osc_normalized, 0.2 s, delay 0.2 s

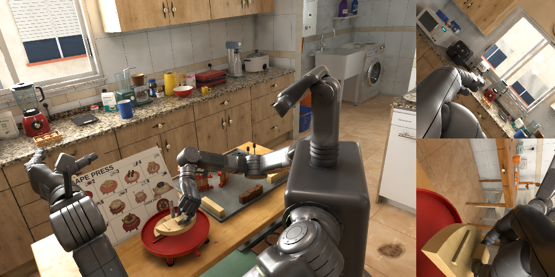R 454 -26 962, 35 57 -74, -85 52 0, 10, tips 15 28 124, 15 62 125, 7 45 63, -10 43 56, -22 42 51. L 543 262 1353, 36 -93 2, -92 -36 -16, 96, tips 15 12 123, 21 -106 124, 4 -106 125, -13 -107 122, -28 -104 102. Base. Camera 13 671 1622, 37 -83 -41, -93 -36 -10

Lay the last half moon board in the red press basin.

[0.000, -0.001, -0.028, 0.000, 0.000, 0.000, 1.00, 0.000, 0.000, 0.000, 0.000, 0.000, 0.000, 0.000, 0.000, 0.000, 0.000, 0.000, 0.000, 0.000, 0.000, 0.000, 0.002, 0.001, -0.001, 0.000, 0.000, 0.000, -1.00, 0.000, 0.000, 0.000, 0.000, 0.000, 0.000, 0.000, 0.000, 0.000, 0.000, 0.000, 0.000, 0.000, 0.000, 0.000, 0.000, 0.000, 0.000]
